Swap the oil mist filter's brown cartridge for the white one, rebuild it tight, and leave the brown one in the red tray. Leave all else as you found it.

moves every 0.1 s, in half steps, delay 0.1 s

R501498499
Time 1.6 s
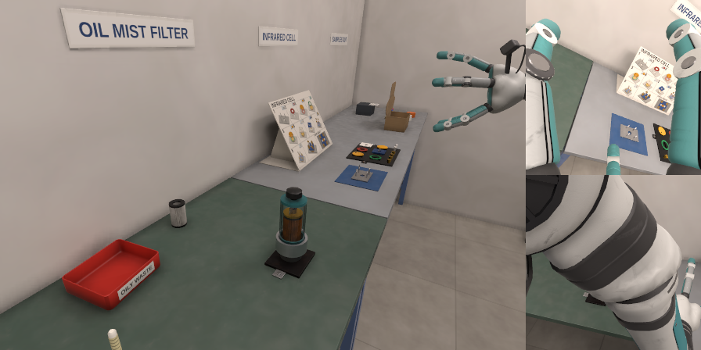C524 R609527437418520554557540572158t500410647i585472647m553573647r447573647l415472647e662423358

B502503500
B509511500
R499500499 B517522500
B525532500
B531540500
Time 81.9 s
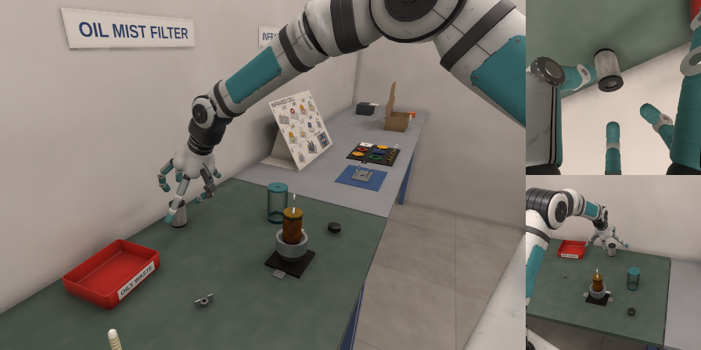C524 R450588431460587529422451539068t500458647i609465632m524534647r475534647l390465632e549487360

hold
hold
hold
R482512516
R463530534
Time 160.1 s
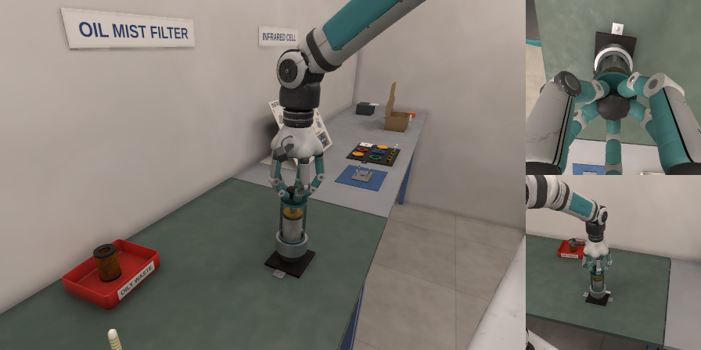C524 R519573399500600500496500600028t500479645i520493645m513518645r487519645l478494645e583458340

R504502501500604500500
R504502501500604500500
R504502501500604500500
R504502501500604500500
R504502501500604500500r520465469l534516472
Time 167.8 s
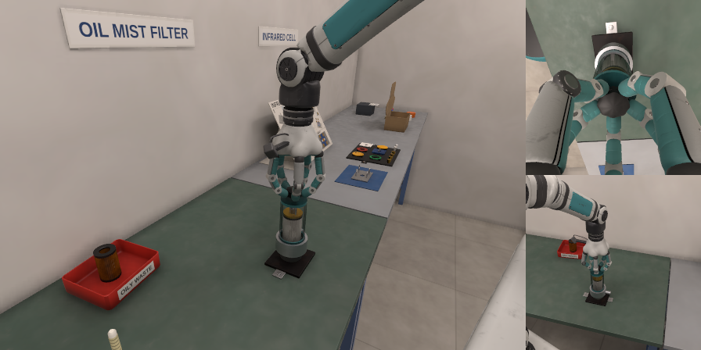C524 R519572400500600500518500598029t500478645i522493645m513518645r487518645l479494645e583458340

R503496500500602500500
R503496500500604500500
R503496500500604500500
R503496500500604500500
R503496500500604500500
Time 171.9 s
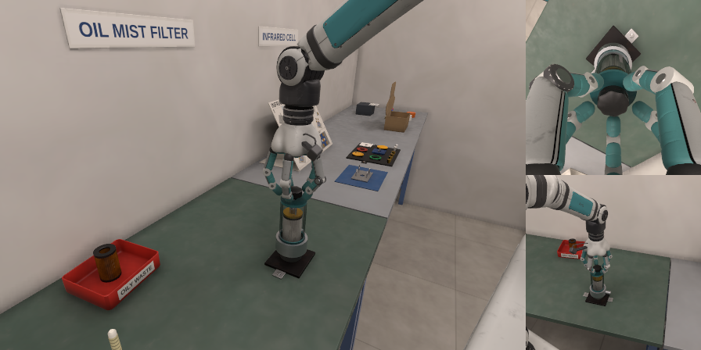C524 R519572400500600500414500551046t500469646i529491646m518525647r482525647l470491647e583458340

R503498500501396501500
R503498500500396500500
R503498500500398500500
R503498500500398500500
R504498498500396500500
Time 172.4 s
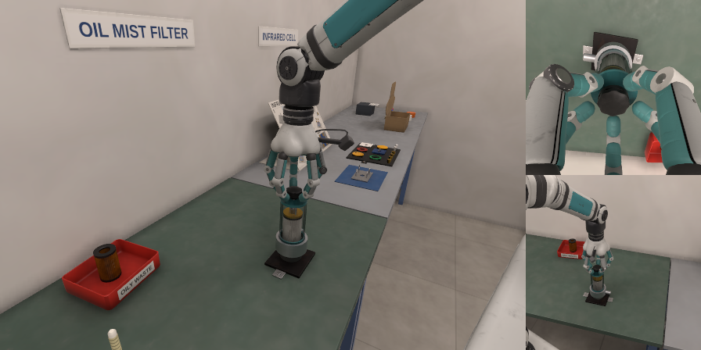C524 R519572400500600500410500456046t500469646i529491646m518525647r482525647l470491647e583458340

R503498500500396500500
R503498500500398500500
R503498500500398500500
R503498500501396501500
R503498500501396501500
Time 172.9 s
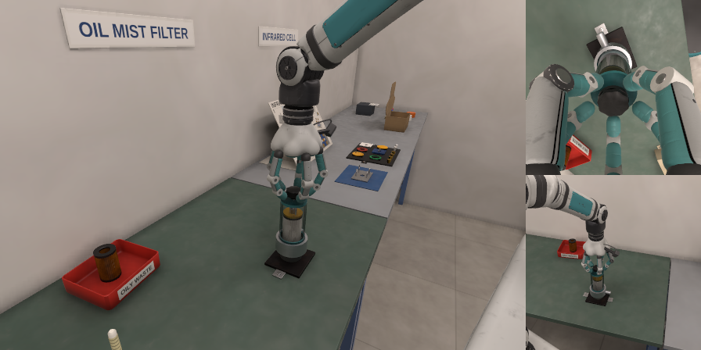C524 R519572400500600500487500401046t500469646i529491646m518525647r482525647l470491647e583458340

R503498500500398500500
R503498500500398500500
R503500500499424501500
R503498500499466501500
R503498500
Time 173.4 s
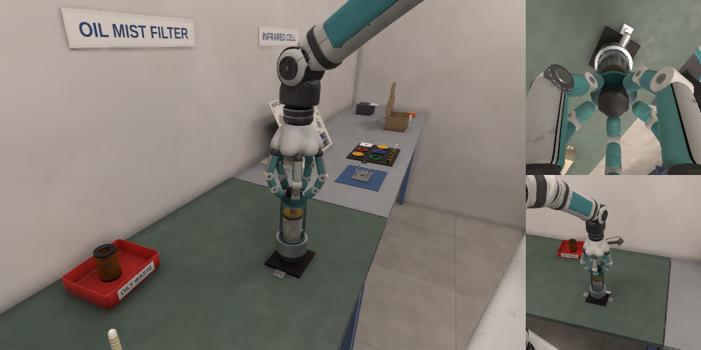C524 R519572400500600500558500418046t500469646i529491646m518525647r482525647l470491647e583458340

hold
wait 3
R503500500
hold
hold
hold
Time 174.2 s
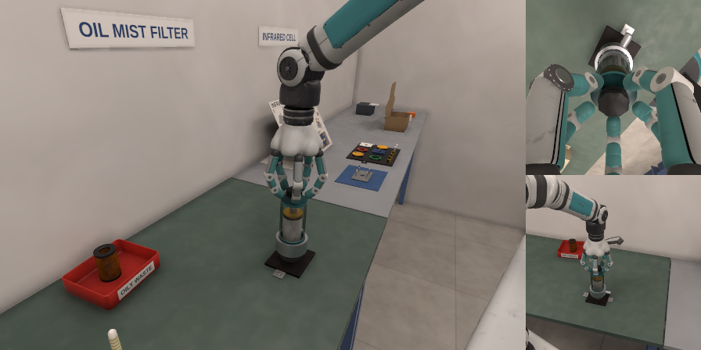C524 R519572400500600500558500418046t500469646i529491646m518525647r482525647l470491647e583458340

Rt500503500i497500500m498497500r502497500l504501500
R503498500500502500500t500507500i496501500m497496500r503496500l505501500
R503498500500506500500t500504500i496501500m497496500r503496500l505501500
R503498500500514500500t500504500i496501500m497496500r503496500l505502500
R503498500500548500500t500504500i496501500m497496500r503496500l505502500
R503498500500584500500i496501500
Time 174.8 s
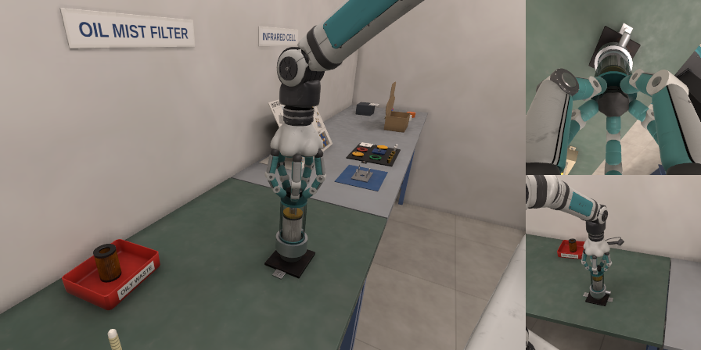C524 R519572400500600500542500409034t500475647i524492647m515520647r486521647l476493647e583458340

R503498500500600500500t500508496i488504494m492489493r508488493l513504493
R503498500500604500500t500519488i473509482m482477481r516475481l528508481
R503498500500604500500t500524484i468511476m479472475r520471474l534510475
R503496500500604500500t500525484i467511476m479472475r520470474l534510475
R503496500500604500500t500528481i464512471m477469470r521467470l538512469
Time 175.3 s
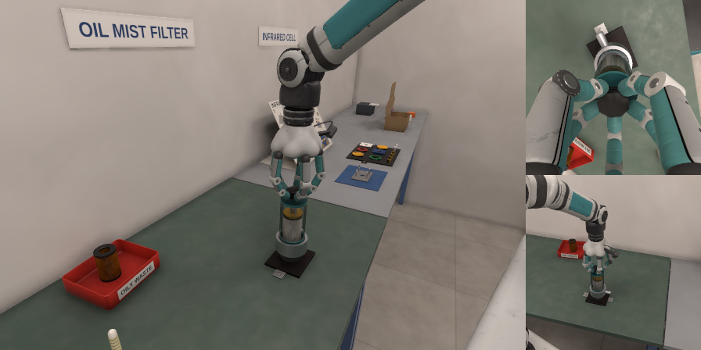C524 R519572400500600500448500415029t500477645i521493645m513518645r488519645l479493646e583458340

R503496500500604500500t500529480i462513469m476467468r522466468l539512467
R503494500500604500500i462513468m476467467r522465467l540512466
R503494500500604500500
R503494500500602500500
R503494500500602500500
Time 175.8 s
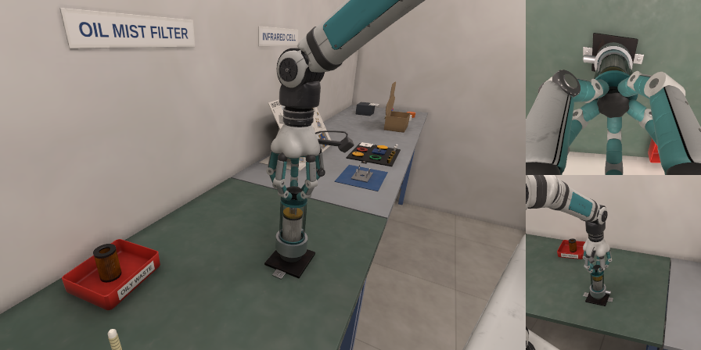C524 R519573400500600500400500497029t500478645i521493645m513518645r488519645l479493646e583458340

R503496500500604500500
R503496500500604500500
R503494500499604501500
R503494500499604501500
R503496500500604500500
